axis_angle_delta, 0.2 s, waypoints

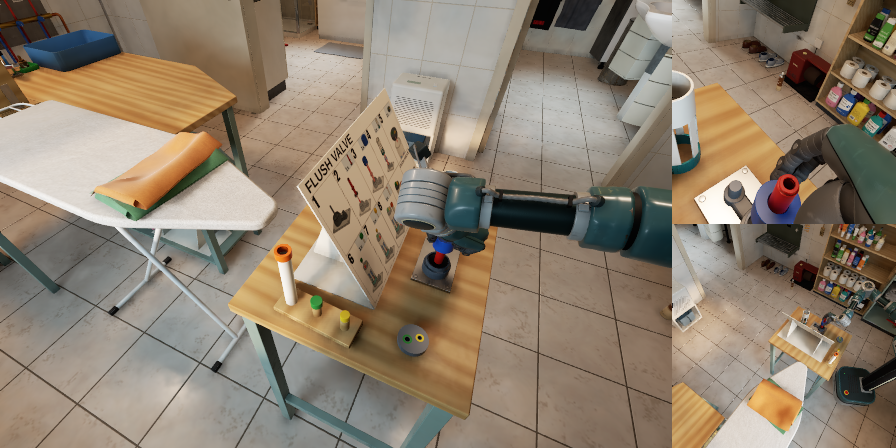R 553 -248 112, 37 0 -93, 2 -100 1, 36, tips 16 18 125, 24 68 126, 6 69 126, -10 43 56, -22 41 51. Base. Head -3 45. Camera 135 -8 576, 71 -3 -70, -5 -100 0

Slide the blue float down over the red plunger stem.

position: 0.0 0.0 0.1; gripper: 4.3; thumb: 0.0 -0.5 0.0; index: 0.0 0.6 0.0; middle: 0.0 0.6 0.0; ring: 0.0 0.0 0.0; little: 0.1 -0.1 0.1
base: 0.0 0.0 0.0
head: 0.2 0.0
